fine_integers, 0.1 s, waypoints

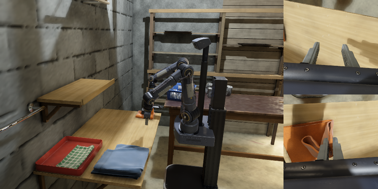R 395 -117 140, -1 38 -92, -3 92 38, 8. L 379 276 131, 10 -42 -90, -2 91 -42, 50. Base. Camera 172 1816 770, 15 -95 -27, -99 -17 2
39511,-11719,13979,449,-30758,-6125,784,37883,27550,13059,-599,29793,-6556,5023,0,0,0

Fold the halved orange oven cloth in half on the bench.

39269,-13279,13977,443,-30685,-6355,769,37926,27550,13077,-598,29790,-6565,5023,2,-3,1
